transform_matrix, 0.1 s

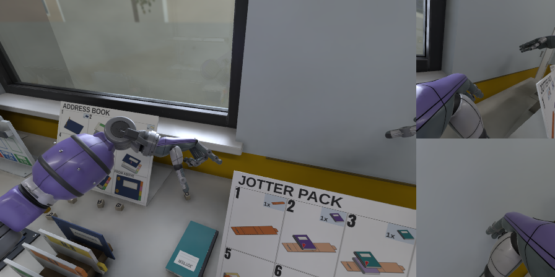R 599 -253 340, 58 58 -57, 71 -71 0, 96, tips 15 -12 123, 21 105 124, 4 106 126, -12 107 122. L 483 157 196, -25 -71 -66, -87 46 -17, 71, tips 15 12 123, 15 -104 124, 6 -44 74, -10 -40 66. Base. Head 19 33. Camera 147 29 530, 80 27 -54, 32 -95 0
right matrix: 0.405 0.707 0.580 0.599 0.408 -0.707 0.578 -0.253 0.818 0.002 -0.575 0.340; gripper: 0.096; thumb: 0.015 -0.012 0.123; index: 0.021 0.105 0.124; middle: 0.004 0.106 0.126; ring: -0.012 0.107 0.122
left matrix: -0.425 -0.870 -0.248 0.483 -0.531 0.462 -0.710 0.157 0.733 -0.170 -0.659 0.196; gripper: 0.071; thumb: 0.015 0.012 0.123; index: 0.015 -0.104 0.124; middle: 0.006 -0.044 0.074; ring: -0.010 -0.040 0.066
base: 0.000 0.000 0.000
head: 0.327 0.568

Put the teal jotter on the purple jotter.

right matrix: 0.404 0.707 0.580 0.599 0.407 -0.707 0.578 -0.253 0.819 0.002 -0.574 0.340; thumb: 0.016 -0.012 0.123; index: 0.021 0.106 0.124
left matrix: -0.517 -0.782 -0.347 0.474 -0.481 0.601 -0.638 0.155 0.707 -0.163 -0.688 0.178; index: 0.015 -0.105 0.123
